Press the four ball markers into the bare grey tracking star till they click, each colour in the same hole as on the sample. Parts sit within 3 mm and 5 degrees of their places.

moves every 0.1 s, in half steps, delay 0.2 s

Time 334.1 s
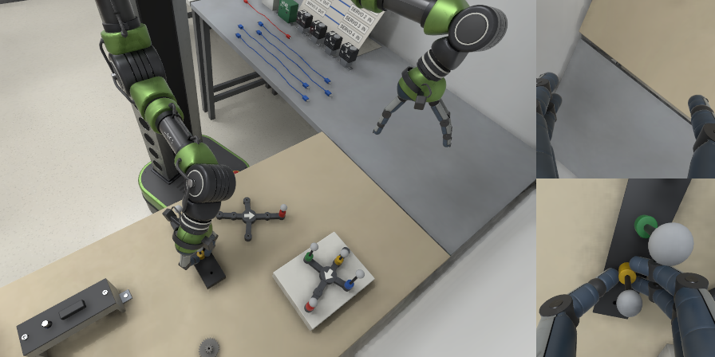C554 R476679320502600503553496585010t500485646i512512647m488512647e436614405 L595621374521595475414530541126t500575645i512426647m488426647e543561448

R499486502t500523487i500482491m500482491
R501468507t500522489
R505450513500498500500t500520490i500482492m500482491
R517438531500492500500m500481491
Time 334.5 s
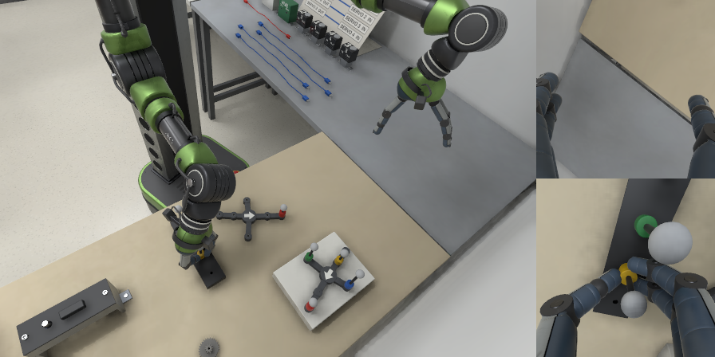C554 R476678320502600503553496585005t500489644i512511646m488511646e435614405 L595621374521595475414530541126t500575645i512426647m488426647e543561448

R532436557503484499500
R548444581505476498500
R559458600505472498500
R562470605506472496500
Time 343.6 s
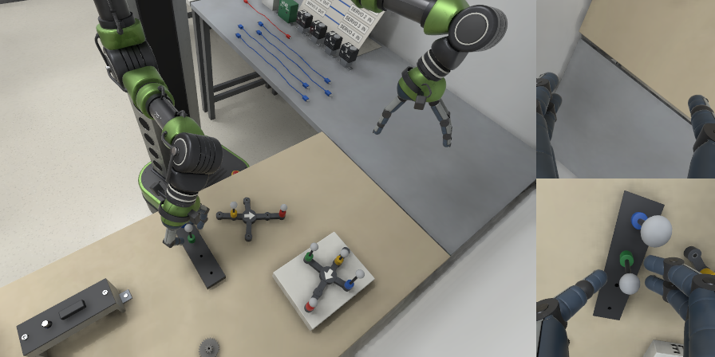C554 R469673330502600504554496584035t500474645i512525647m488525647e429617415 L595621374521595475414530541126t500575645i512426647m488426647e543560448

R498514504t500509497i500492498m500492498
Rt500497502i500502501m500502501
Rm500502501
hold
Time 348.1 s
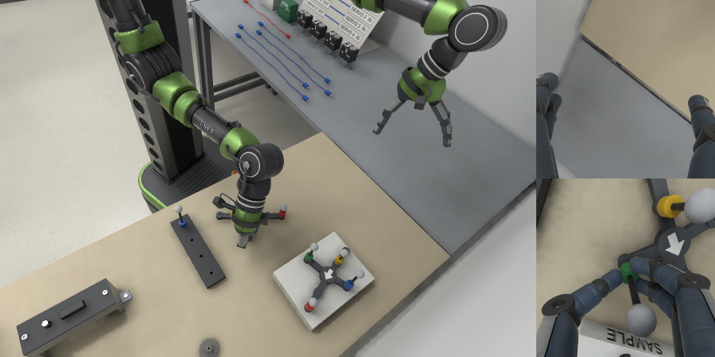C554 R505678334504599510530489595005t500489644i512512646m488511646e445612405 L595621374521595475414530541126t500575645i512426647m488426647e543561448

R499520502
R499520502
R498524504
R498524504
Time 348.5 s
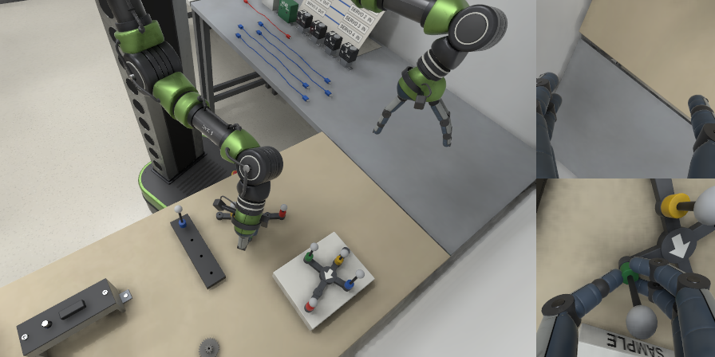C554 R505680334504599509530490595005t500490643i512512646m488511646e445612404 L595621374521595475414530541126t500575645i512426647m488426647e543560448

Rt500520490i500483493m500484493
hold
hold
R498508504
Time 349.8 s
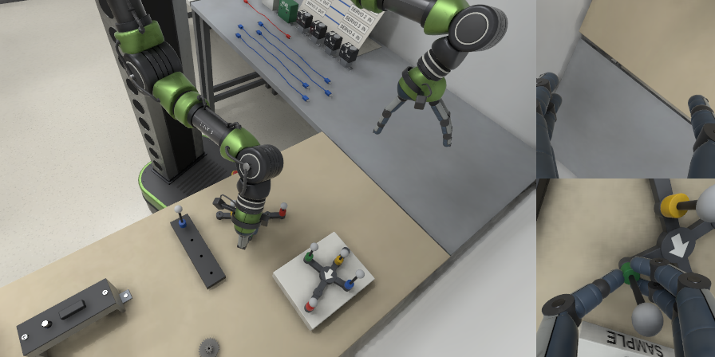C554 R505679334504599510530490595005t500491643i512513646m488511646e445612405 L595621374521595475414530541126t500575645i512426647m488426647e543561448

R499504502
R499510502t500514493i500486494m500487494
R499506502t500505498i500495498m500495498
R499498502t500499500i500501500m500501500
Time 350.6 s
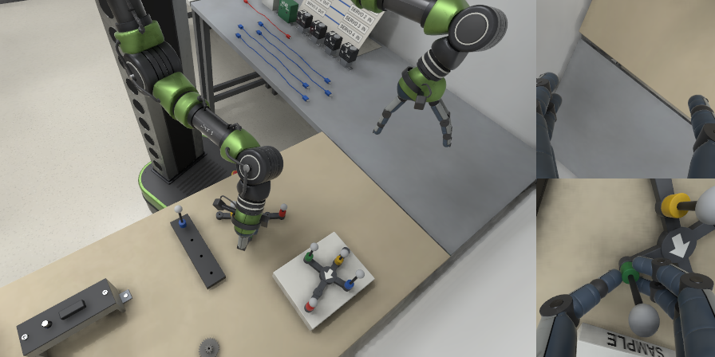C554 R505679334504599510530490595011t500487644i512516647m488514646e445612404 L595621374521595475414530541126t500575645i512426647m488426647e543561448

Rt500486501i500510500
Rt500489501m500509500
hold
R498486504t500498501
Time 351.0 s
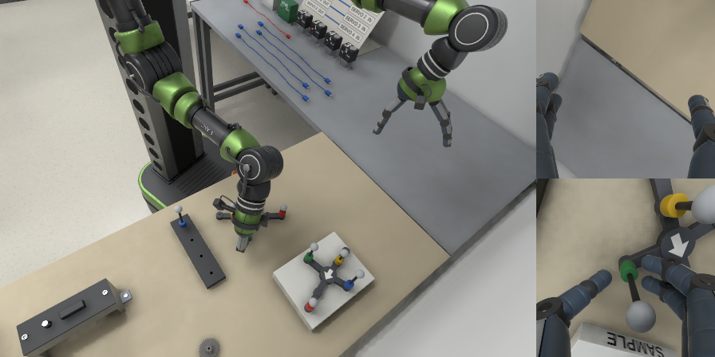C554 R505679334504599510530490595035t500474645i512526647m488526646e445612404 L595621374521595475414530541126t500575645i512426647m488426647e543561448

R498462504
R499432502
R499400502
R488384503
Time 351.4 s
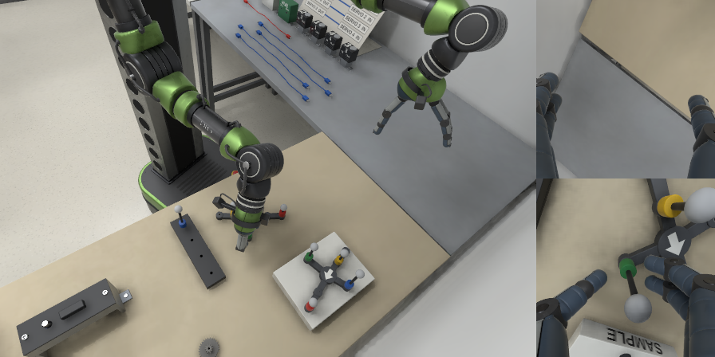C554 R505675334504599510530490595038t500472646i512527647m488527646e444612405 L595621374521595475414530541126t500575645i512426647m488426647e543561448

R466380509499502502500
R434402513497502503500
R401436518497502503500
R376468521495502502500
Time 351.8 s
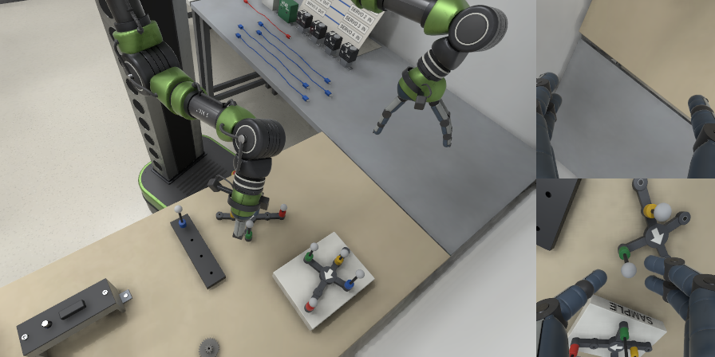C554 R501657335504600509531491595038t500472646i512527647m488527646e442613406 L595621374521595475414530541126t500575645i512426647m488426647e543561448

R362490523495502502500
R362500523494502504500
R371502523
R387502521497502503500
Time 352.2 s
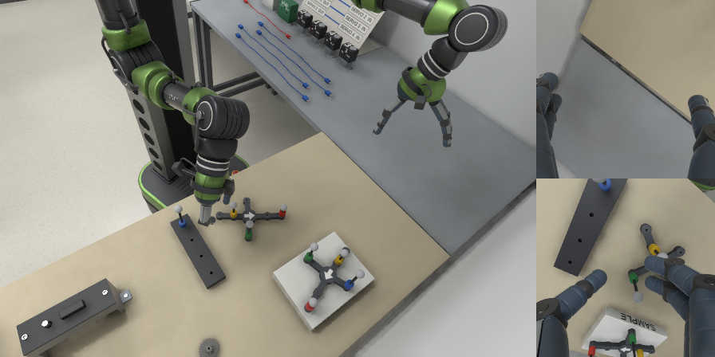C554 R480653338503600506532494595038t500472646i512527647m488527646e430617416 L595621374521595475414530541126t500575645i512426647m488426647e543561448

R408502517497502503500
R435502514
hold
hold
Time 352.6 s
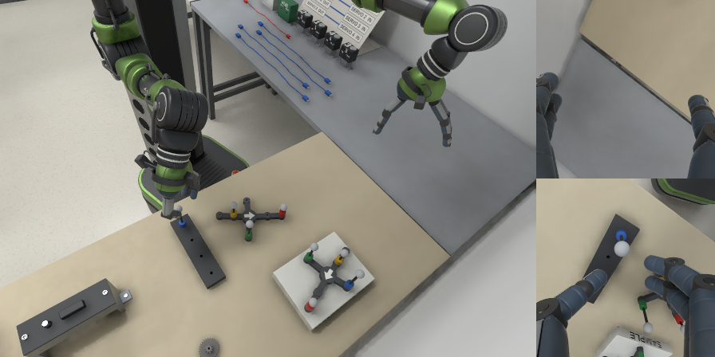C554 R464654340502600504533496594038t500472646i512527647m488527646e422618425 L595621374521595475414530541126t500575645i512426647m488426647e543560447

R495498502
hold
hold
R497520501
R497542503
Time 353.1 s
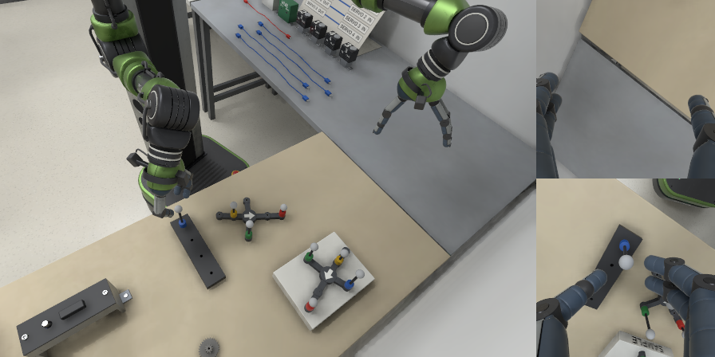C554 R462654341501600504533496594038t500472646i512527647m488527646e421618426 L595621374521595475414530541126t500575645i512426647m488426647e543560447

R497572503
R498592504
R499600502
R499594502t500504500i500496500m500496500
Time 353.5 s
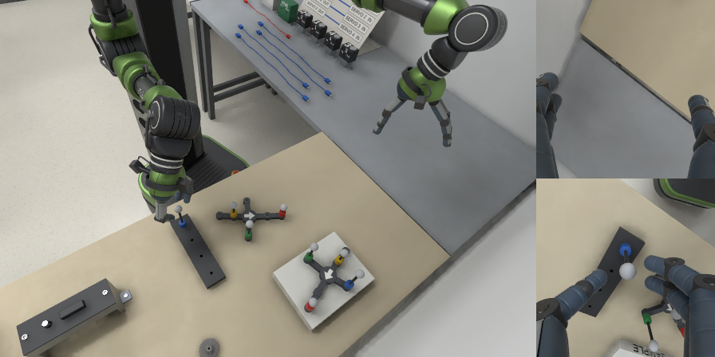C554 R462663341501600504533496594038t500472646i512527647m488527646e420618427 L595621374521595475414530541126t500575645i512426647m488426647e543560448

R499574502t500504499i500497500m500498500
R498554504t500512497i500492498m500492498
R498530504t500503500i500498500m500498500
Rt500509497i500493498m500492498
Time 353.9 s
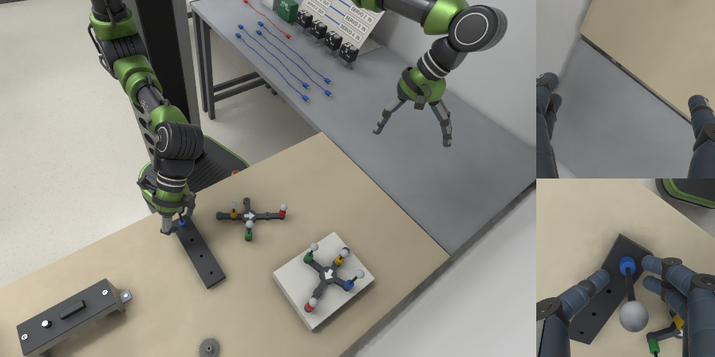C554 R462677341501600504533496594030t500477645i512523646m488524646e420618428 L595621374521595475414530541126t500575645i512426647m488426647e543560447

R501504503t500496501i500501501m500501501
Rt500496501
hold
R499498502
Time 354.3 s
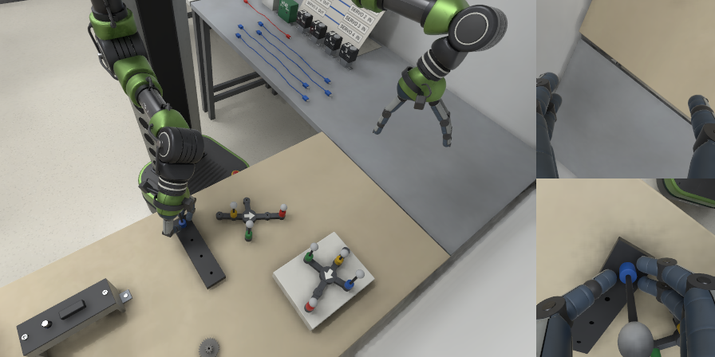C554 R462679341501600504533496594025t500479644i512521646m488521646e420618428 L595621374521595475414530541126t500575645i512426647m488426647e543560448

Rt500504500i500496500m500496500
R499500502t500504500
Rt500504500i500495500m500495500
Rt500504500i500495500m500496500
Rt500504500i500495500m500496500
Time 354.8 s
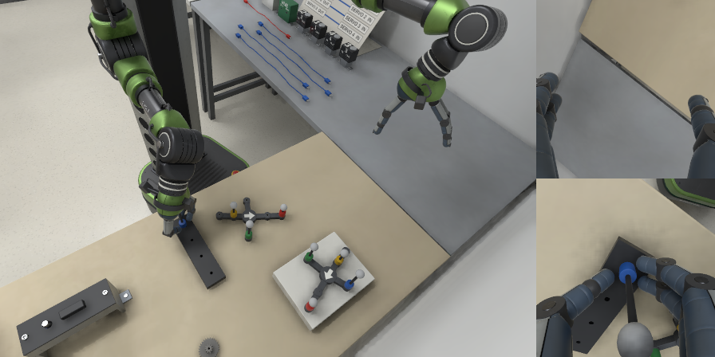C554 R462679341501600504533496594021t500481645i512518646m488518646e420618428 L595621374521595475414530541126t500575645i512426647m488426647e543560447

Rt500504500i500495500m500496500
Rt500504500i500495500m500496500
Rt500504500i500495500m500496500
Rt500499500i500495500m500495500
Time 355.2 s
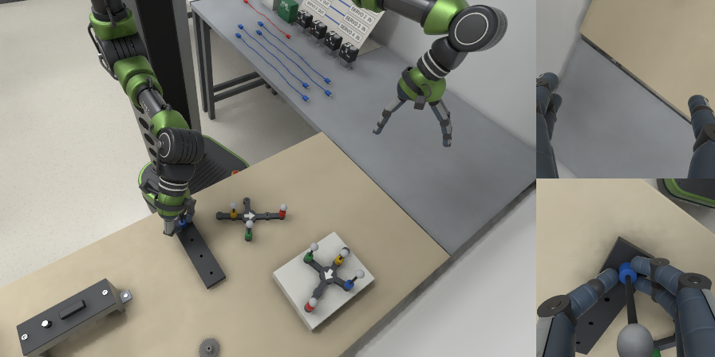C554 R462679341501600504533496594012t500485645i512513647m488514646e420618428 L595621374521595475414530541126t500575645i512426647m488426647e543560447

Rt500504499i500497499m500497499
R499494502t500513494i500491495m500491496
R499486502t500522489i500485492m500486493
R503470503t500523488i500483492m500483492
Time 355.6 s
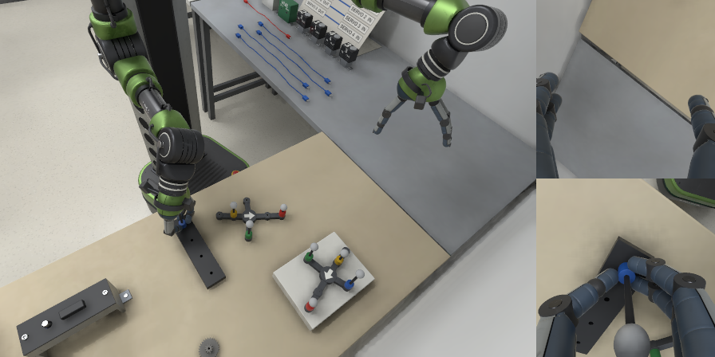C554 R462679341501600504533496594008t500486645i512510647m488512646e420618428 L595621374521595475414530541126t500575645i512426647m488426647e543560447

R509448508500496500500
R530432517500490500500t500520490m500482492
R558428532503480499500
R585434545504470500500
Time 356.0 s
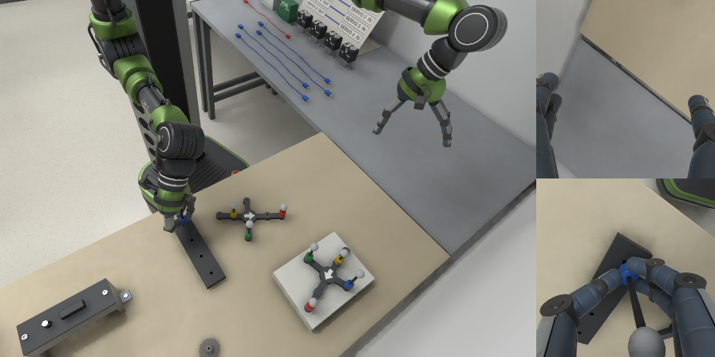C554 R464672341501600504531496595005t500488644i512509646m488512646e420618428 L595621374521595475414530541126t500575645i512426647m488426647e543560447

R604444556504466500500
R613454562506464501500
R617458563507464499500
R613462562507464499500
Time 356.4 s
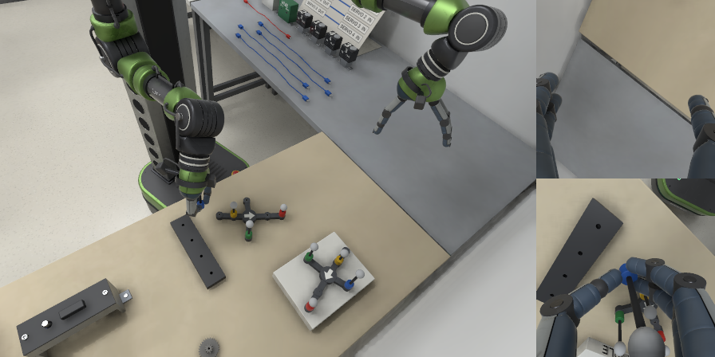C554 R479663349500600506514494599005t500488644i512509646m488512646e422618426 L595621374521595475414530541126t500575645i512426647m488426647e543560447

R605464558505466498500
R592470550505470498500
R575476543503476497500
R553482529503484499500
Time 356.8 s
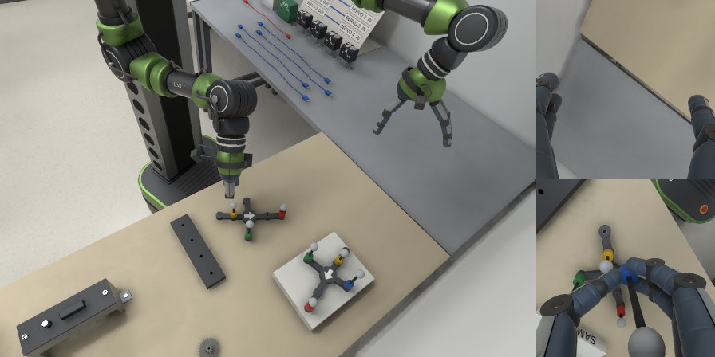C554 R496657358499600508495492600005t500488644i512509646m488512646e428618422 L595621374521595475414530541126t500575645i512426647m488426647e543560447

R529488519
Rm500481491
hold
hold
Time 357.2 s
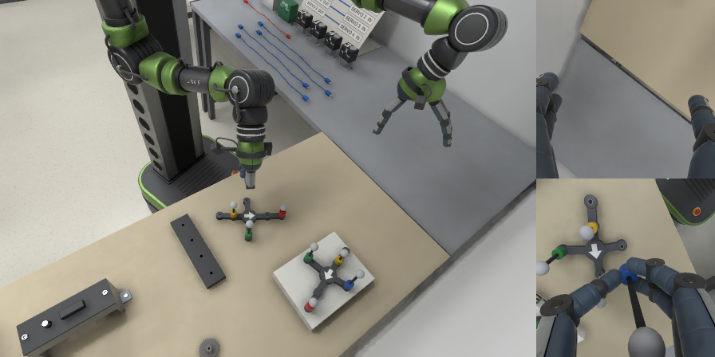C554 R503655362498600509488490599005t500488644i512509646m488512646e431617420 L595621374521595475414530541126t500575645i512426647m488426647e543560448

hold
R497518501501500498500
R496542500
R496572500502500496500
R497590501
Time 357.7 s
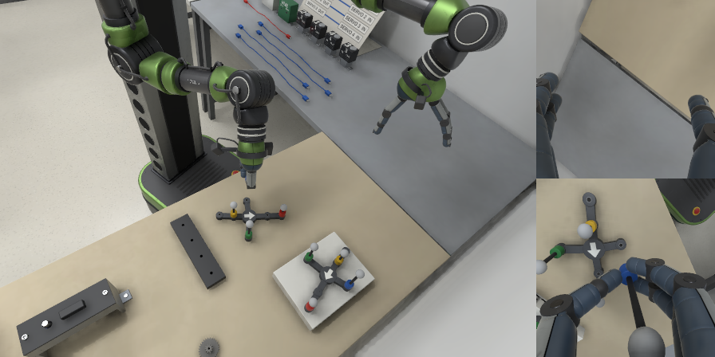C554 R503658362499600510488490599005t500488644i512509646m488512646e430617421 L595621374521595475414530541126t500575645i512426647m488426647e543560448

R497590501502500496500
R498578504
R498558504
R498540504
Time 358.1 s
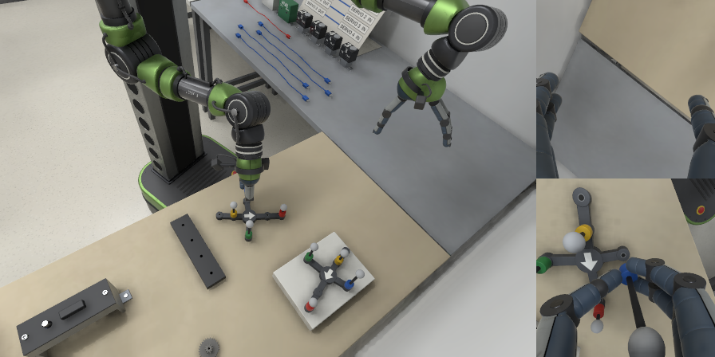C554 R503672362500599511488489599005t500488644i512509646m488512646e428618422 L595621374521595475414530541126t500575645i512426647m488426647e543560448

R499526502
R499520502
R499518502
R499518502
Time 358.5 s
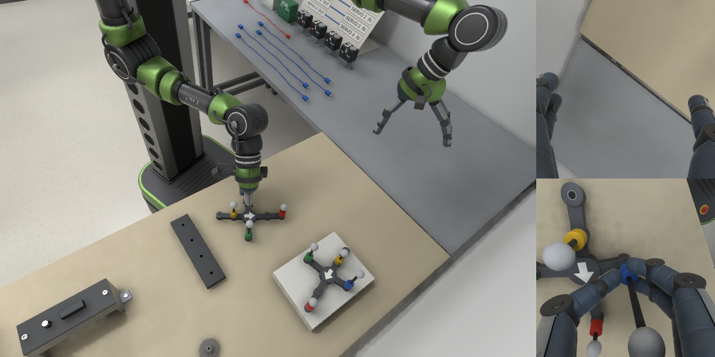C554 R503677362501599511488489599005t500488644i512509646m488512646e428618422 L595621374521595475414530541126t500575645i512426647m488426647e543560448

R499520502
R499520502
R499522502t500519491m500480490
R497526501
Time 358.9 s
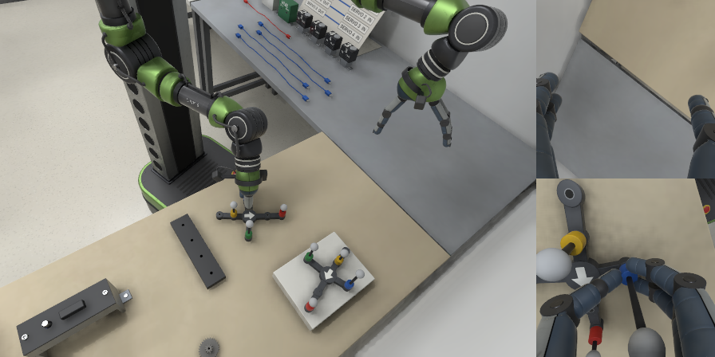C554 R503680362501599511488489599005t500489643i512509646m488512646e428618422 L595621374521595475414530541126t500575645i512426647m488426647e543560447

Rt500520490m500483492
hold
R498522504
hold
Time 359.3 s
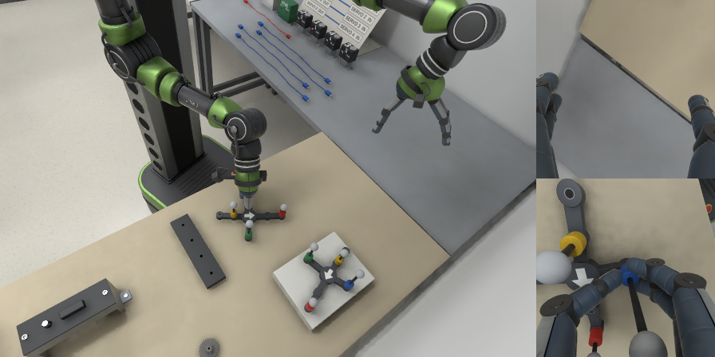C554 R503681362501599510488490599004t500490643i512509645m488513645e429618421 L594621374521595475414530541126t500575645i512426647m488426647e543560447

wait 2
R498508506
R498496506
R498490504
R498484504
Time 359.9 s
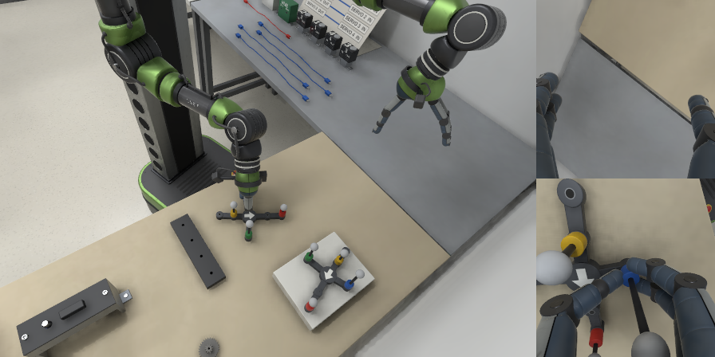C554 R503681362501599511488489599004t500490642i512510646m488513645e429618422 L594621374521595475414530541126t500575645i512426647m488426647e543560447

hold
hold
hold
hold
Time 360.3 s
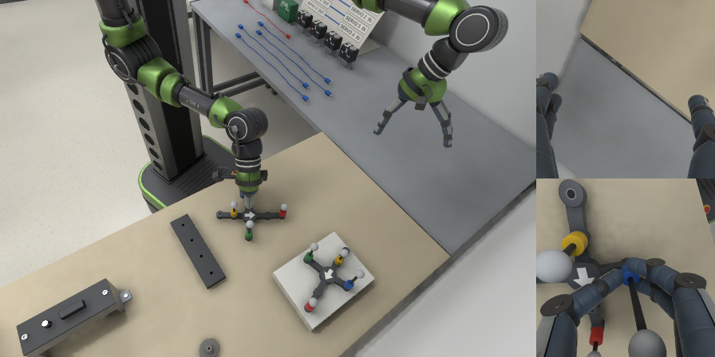C554 R503679362501599511488489599005t500490643i512510646m488513646e428618422 L595621374521595475414530541126t500575645i512426647m488426647e543561448

hold
hold
R499504502
R499510502t500514493i500487494m500486494
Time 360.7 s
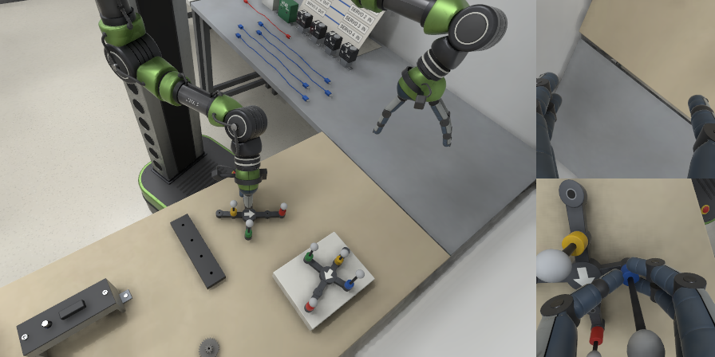C554 R503679362501599511488489599005t500490643i512510646m488513646e428618422 L595621374521595475414530541126t500575645i512426647m488426647e543560448

R498506504t500505498i500496498m500495498
R499498502t500499500i500501500m500501500
R499494502t500498500i500502500m500502500
Rt500497500i500503500m500503500
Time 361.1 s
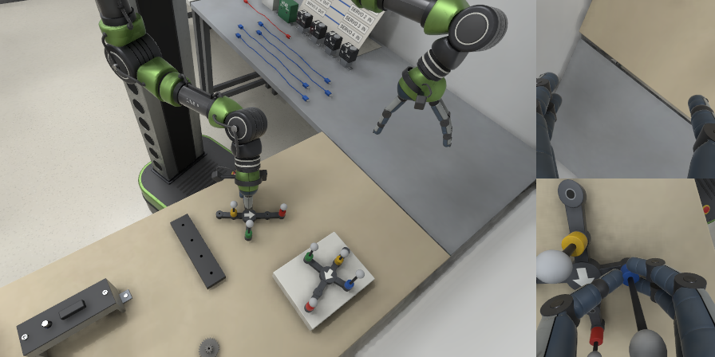C554 R503680362501599511488489599006t500489643i512510646m488514646e428618422 L595621374521595475414530541126t500575645i512426647m488426647e543561448

Rt500496500i500504500m500503500
Rt500486501i500516500m500512500
Rt500487502m500511500
Ri500511500m500507500
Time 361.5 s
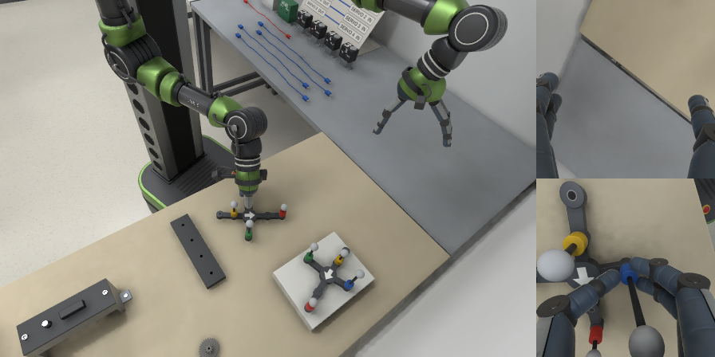C554 R503679362501599511488489599014t500485643i512514646m488518646e428618422 L595621374521595475414530541126t500575645i512426647m488426647e543560448

Ri500504500
R499484502
R499466502t500499500
R499438502
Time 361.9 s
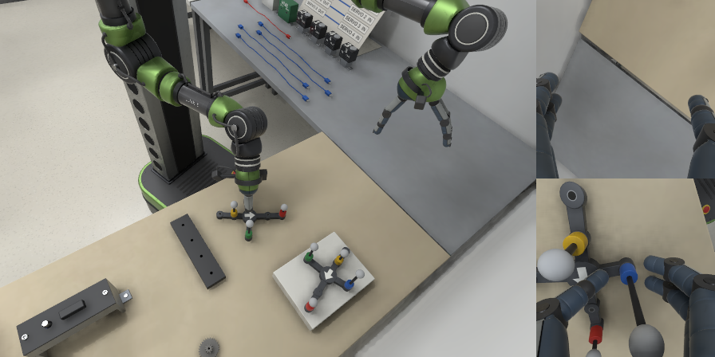C554 R503679362501599511488489599037t500473645i512527646m488527646e428618422 L595621374521595475414530541126t500575645i512426647m488426647e543560448

R499414502
R498396504
R496386505
R484388513
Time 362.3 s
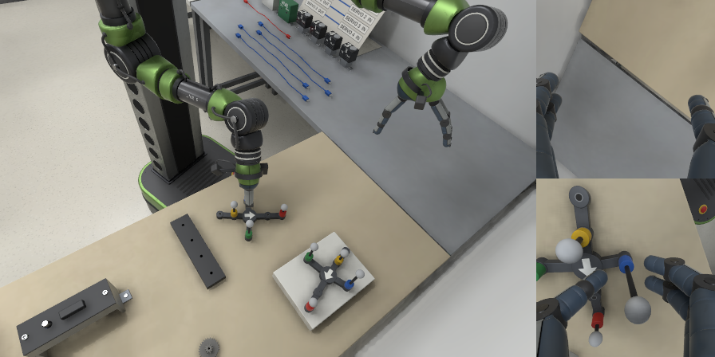C554 R503669362501599511488490599037t500473645i512527646m488527646e428618422 L595621374521595475414530541126t500575645i512426647m488426647e543560448

R467396527
R450416541
R438440552
R439460550
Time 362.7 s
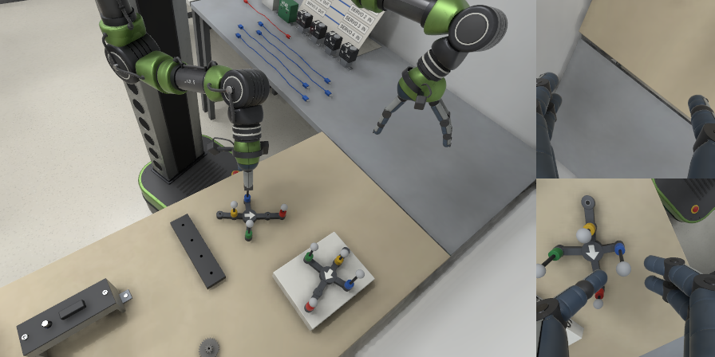C554 R500652364501599511488490599037t500472645i512527646m488527646e427618423 L595621374521595475414530541126t500575645i512426647m488426647e543560448

R446474544
R463484530
R479492517
hold
